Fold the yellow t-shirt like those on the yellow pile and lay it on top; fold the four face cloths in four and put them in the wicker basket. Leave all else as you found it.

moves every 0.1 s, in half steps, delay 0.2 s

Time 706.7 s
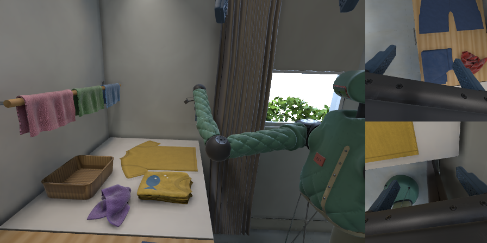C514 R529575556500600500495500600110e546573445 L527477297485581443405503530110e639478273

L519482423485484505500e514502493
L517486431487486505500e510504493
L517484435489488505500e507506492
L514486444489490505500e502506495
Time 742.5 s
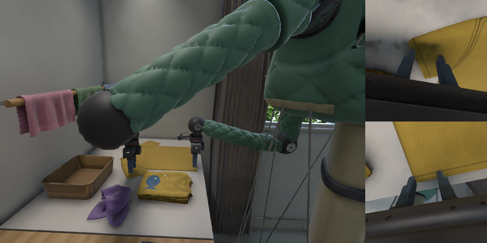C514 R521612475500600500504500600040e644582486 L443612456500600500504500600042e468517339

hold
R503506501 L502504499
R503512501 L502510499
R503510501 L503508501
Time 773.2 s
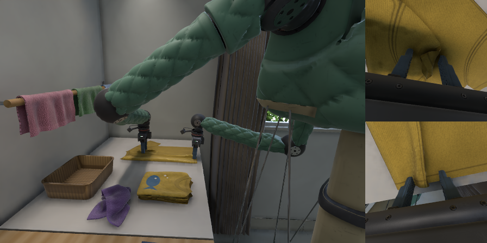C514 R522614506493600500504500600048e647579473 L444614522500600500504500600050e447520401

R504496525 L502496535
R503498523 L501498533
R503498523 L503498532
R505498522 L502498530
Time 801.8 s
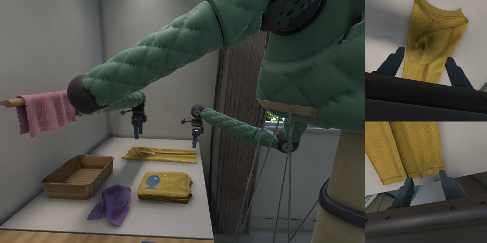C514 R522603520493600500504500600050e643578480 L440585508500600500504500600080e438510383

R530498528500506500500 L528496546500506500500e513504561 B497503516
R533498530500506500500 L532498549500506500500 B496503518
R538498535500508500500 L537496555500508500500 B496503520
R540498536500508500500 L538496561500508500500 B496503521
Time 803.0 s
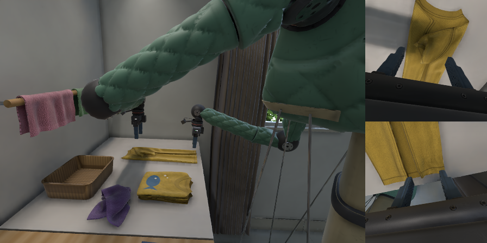C514 R522603520493600500504500600050e645576484 L439585508501600500503500600080e449513382

R539496536500508500500 L538498561500508500500e522498574 B496504522
R535496534500508500500 L535496556500508500500 B496503520
R534498532500508500500 L531496552500508500500 B496503519
R532498528500508500500 L529498548500506500500 B496503517
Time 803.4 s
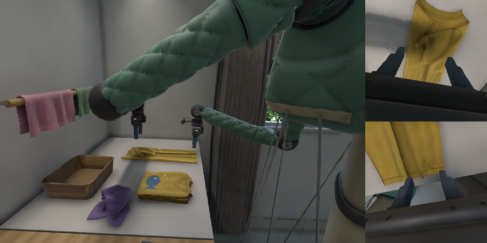C514 R522603519493600500503500600050e645576485 L439585507500600500504500600080e452514382

R528498524502506499500 L524496539501504502500 B497502515
R522496520502504499500 L522496534501504502500 B498502513
R516498514500504500500 L515496526500504500500 B498502510
R512498510 L513498520500504500500 B498501507
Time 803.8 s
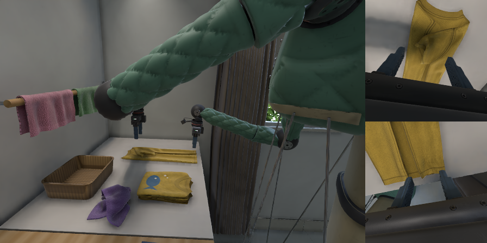C514 R522603519493600500503500600050e645575486 L439585507500600500503500600080e456513382

R510496506500502500500 L508496512 B499501505
hold
hold
hold
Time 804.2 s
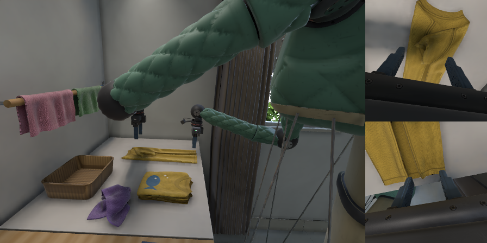C514 R522603519493600500503500600050e645575486 L439585507500600500503500600080e457513382

R486494503501494502500 L500498496500506500500
R468492507501488502497 L499500494500514500496
R456490511503486501500 L495502491501520502500
R452488511503484501496 L495504489503522501494
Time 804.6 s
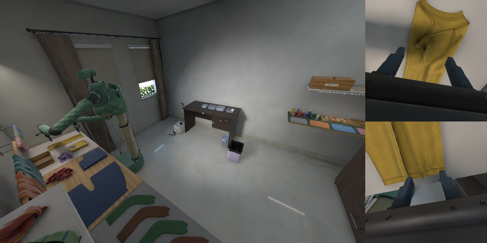C528 R044756681496600494419500558050e140728764 L008739606500600499420501560080e121667551

R463488464500482504500 L506504489501524503500
R459488462498480504500 L506504489501526503496
R456488460498478504500 L505504491499528502500
R452488458500476504495 L506506489499530502497
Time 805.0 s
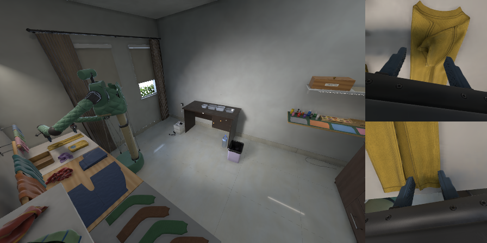C528 R036755674495600494412498548045e131727761 L008740605499600500430500572074e122667550

R453488456500476504500 L506506489501530503500
R454488454498476504500 L507506488501532503496
R452488454498474504500 L507506488499534502500e493492501
R452488454499474506495 L507508488499534502496e493490501
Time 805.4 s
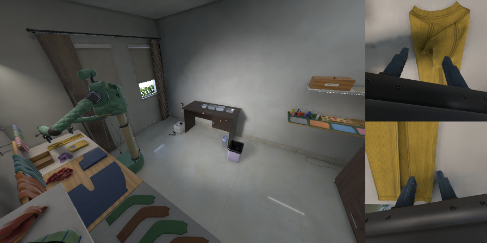C528 R026753666493599492406496533040e119723756 L009742603497600500447499585067e123666548

R452490454499472506500 L505506487501536503500
R457492454500472504500 L507508488501536503497
R459494455499472502500 L507508488499536502500
R459494455499470502500e445474450 L507508488499536502496
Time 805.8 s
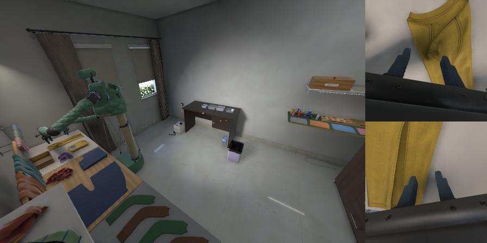C528 R014752655492599490401493512035e105718749 L010744600496600501473498596056e124664544

R460496456500470500500 L507508488501536503500
R460496456502470501500 L508508486501536503496
R462496457503470499500 L508508486499534502500
R464496458501470498500 L507506488499534502497
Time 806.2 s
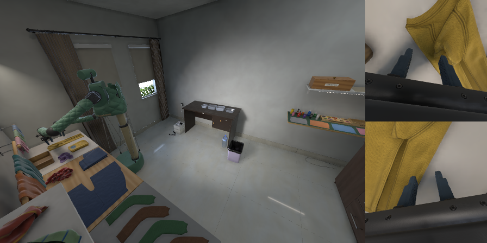C528 R006751647494599489400493493035e098714743 L010746598495600502495498600052e125664543

R463496459501470498500 L506506489501534503500
R465496460501470498500 L506506489501534503497
R467496461501472498500 L506506489499532502500e492496507
R468498462501472498500 L506506489499530502497e489494508
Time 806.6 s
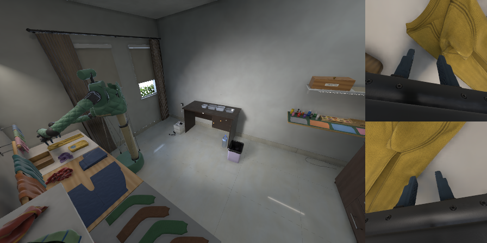C528 R000752637498599489405495469035e085706733 L011749595494600503523498597042e127663541

R469498465503472499500 L506504489499528502500
R471498466502472501500 L506504489501526503497
R473498469500474500500 L505504491502526501500
R477498471501474498500 L504504493500522500500
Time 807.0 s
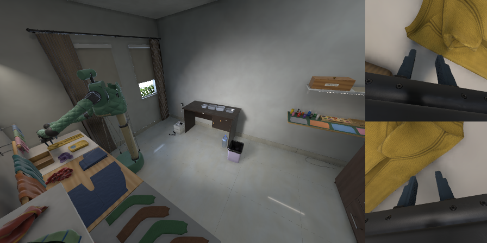C528 R000752629502600491413497450035e078699725 L012751592493600504543499590036e128662539

R479498472501476498500 L503502495499520502500
R482500474501476498500 L505502496499518502500
R483500477502478501500
R485498478502480501500
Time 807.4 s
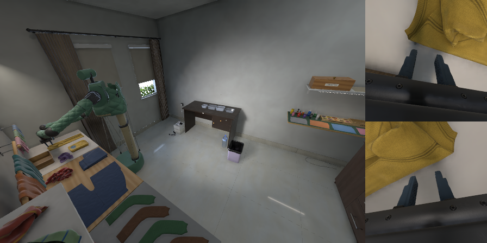C528 R000752624504600492422498437035e073695719 L012752591493600505556499583036e128662538

R487500482501480498500 L502496501500500500500
R491500484501482498500
R491498484500484500500
R493500487500486500500
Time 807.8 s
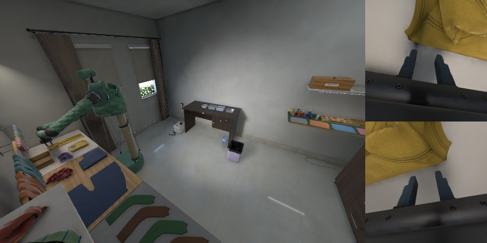C528 R000753619506600494434500425035e069688711 L012753590493600506560500580036e128662538

R496498495
hold
hold
hold
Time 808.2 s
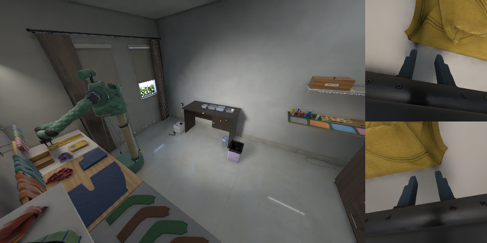C528 R000754616507600495440500420035e068686708 L012753590493600506560499580036e128662538

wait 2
R503496499 L504496500
hold
R504496500 L503496499
hold
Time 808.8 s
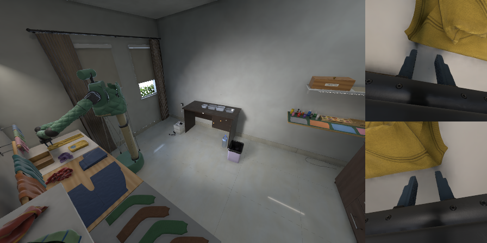C528 R000754616507600495440500420035e068686707 L013753590493600506560500580036e129662538

L502496501
R502496501
Re505494457
Re517504448
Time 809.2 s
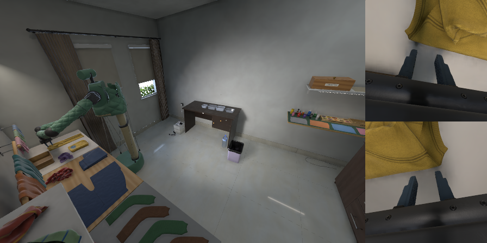C528 R000754616507600495440500420035e068686708 L013752590493600506560500580036e129662538

Re523508442
Re521504441
Re522500439
R502496501e519496440
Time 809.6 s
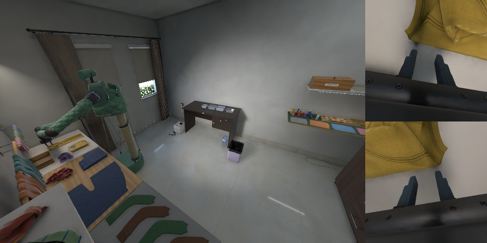C528 R000754616507600494440500420035e074691702 L013752590493600506560500580036e129662538

Re514492446
hold
R501496503
hold
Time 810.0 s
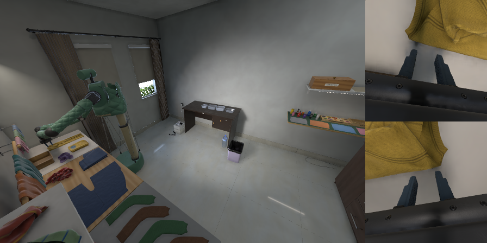C528 R000754616507600494440500420035e079694695 L013753590493600506560499580036e129662538

hold
R501504498 L497504501
R502512496 L491512500
R503518495 L487520500
R501522494 L486524501
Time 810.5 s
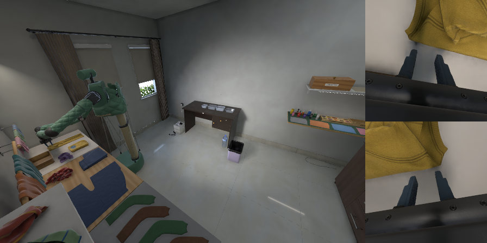C528 R000754616507600495440500420035e079694695 L012753590493600506560500580036e128662538

R502528492 L487530500
R503528495 L488530500
R504530497 L492532502
R503528499 L495532502e478514540
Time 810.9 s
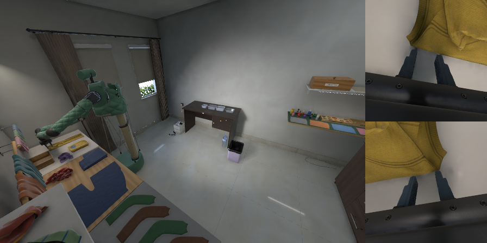C528 R000761613507600495440500420035e079692692 L009759589493600506560499580036e126665544

R503528499500498500500 L497532501499500502500
R504526500 L496528503
R504522500 L501526503
R504516500 L501520503
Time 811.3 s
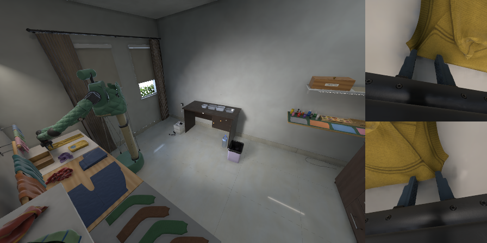C528 R000767613507600495440500420035e079692690 L007766589493600506560500580036e124667546

R504506502 L502510501
hold
hold
hold
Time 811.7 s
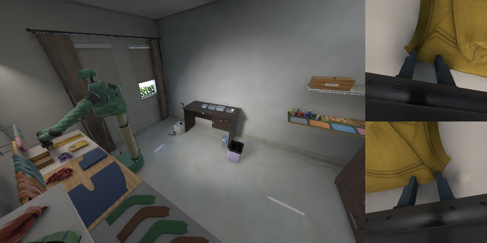C528 R000770613507600495441500419035e078691689 L007770590493600505560500580036e124669549

R503500504500500500497 L504504502498500499496
R504500505499500502492 L505504503498500499492
R506502506 L506502506500500500500
R505500507500500500496 L506502506500500500490
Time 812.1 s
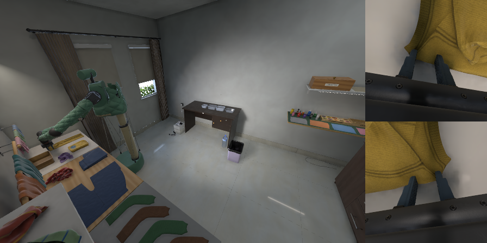C528 R000770613507600495441500419035e078691689 L007770590493600505560500580036e124669549

R505502507 L506504506
R506502506500502500496 L506502506500500500495
R508500507 L507502508
R507502508500500500496 L508504507500500500496
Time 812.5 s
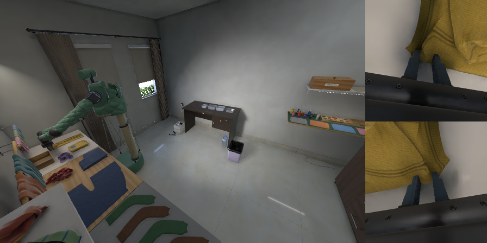C528 R000770613507600495441500419020e079692690 L008770590493600505560500580020e124669549

R507502508 L508502507
R507502508500500500495 L506502506500500500496
R507502508 L506502506
R507502508500500500497 L506502506498500499497
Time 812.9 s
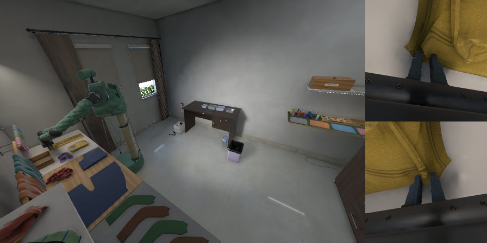C528 R000770614507600495441500420016e080693691 L008770591493600506560500580016e124669549

L508502507
R505502507500500500495 L505502507500500500495
R505502507 L506504506
R506502506
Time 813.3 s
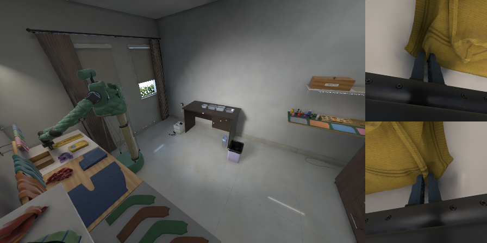C528 R000770615507600495441500420008e080694692 L009770592493600505560500580009e124669549

L504502505
hold
hold
hold
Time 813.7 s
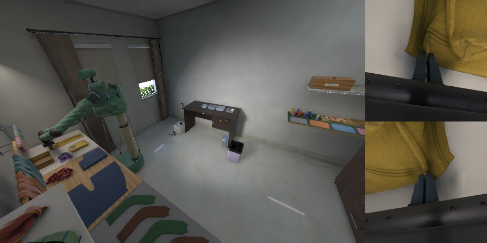C528 R000770615506600495441500420002e081695693 L009770592493600506559500580004e125669549

R504490505497500501500 L505492503497500501500
R503480506495500502500 L505480503495500504500
R503472506494500503500 L506470506494500503500
R505466507495500504500 L506464506494500503500
R508460507494500506500 L507458508493500505500e489482499
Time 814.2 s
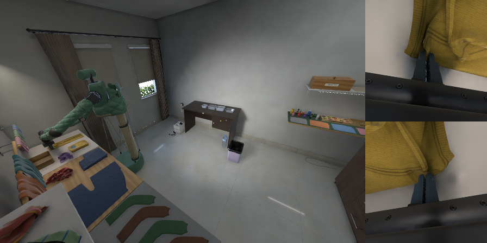C528 R000768616506600493441498420002e082697696 L009768593491600503559502580004e126668546

R509460509493500505500 L509458509493500505500
R509460512491500504500e508508507 L509456512493502505500
R510460515493500505500 L513458514493502505500
R515460518492500507500 L515454519492500507500
